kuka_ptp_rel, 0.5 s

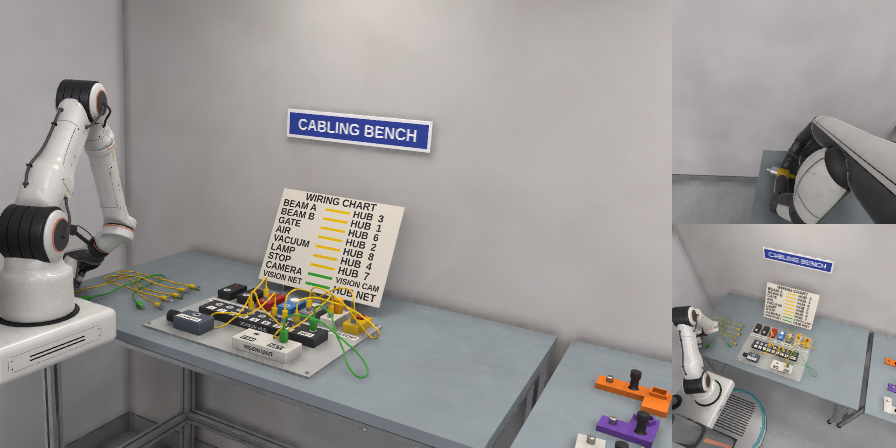R joints -26 36 119 -90 -56 93, 357 362 2, -49 14 -86, 28 96 0, 2, tips 25 49 155, 26 82 157, 9 62 94, -14 60 84, -31 57 76. Torso joints 573. Base. Camera -794 -1199 671, 85 47 -22, 50 -87 6

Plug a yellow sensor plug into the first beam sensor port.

GRIP(11.8)
SET_thumb({thumb_x -0.1, thumb_y -6.5, thumb_z 0.3})
SET_index({index_x -1.2, index_y 9.0, index_z -0.2})
SET_middle({middle_x 0.0, middle_y -1.3, middle_z 3.4})
SET_ring({ring_x 0.2, ring_y -0.8, ring_z 2.4})
SET_little({little_x -0.5, little_y -1.1, little_z 2.2})
